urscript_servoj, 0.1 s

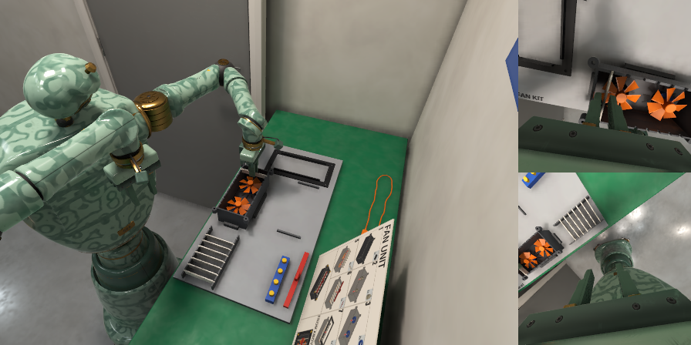R joints 132 9 -86 108 -91 107 -111, 312 30 293, 0 1 -100, -4 -100 -1, 40. L joints 100 97 -98 130 -126 103 20, 324 422 85, 0 0 -100, 32 -95 0, 13. Torso joints 294. Camera 887 -198 918, -46 53 -71, 76 65 -1
servoj([2.2986, 0.1518, -1.4933, 1.8901, -1.5833, 1.8612, -1.9366]) # right
rq_move(163) # right
servoj([1.7536, 1.6898, -1.7028, 2.2669, -2.2032, 1.8022, 0.3423]) # left
rq_move(224) # left
set_torso([0.294])

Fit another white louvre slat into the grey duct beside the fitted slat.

servoj([1.7713, 1.6836, -1.6546, 2.2766, -2.1964, 1.8734, 0.3220]) # left
